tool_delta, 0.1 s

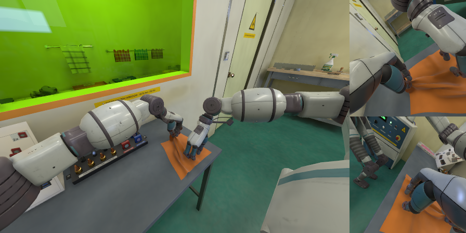R 106 475 401, -1 100 0, -75 0 -67, 24, tips 21 35 154, 30 80 155, 6 79 155. L -1 446 523, 0 100 0, -74 0 -67, 0, tips 21 -49 152, 30 -67 154, 6 -66 153. Base. Head -42 32. Camera 507, 0 53 85, 100 0 0

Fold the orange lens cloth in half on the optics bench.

R500501500500500500497t500501500i500499500m500499500 Lt501494498i499504499m500501500 B500500500
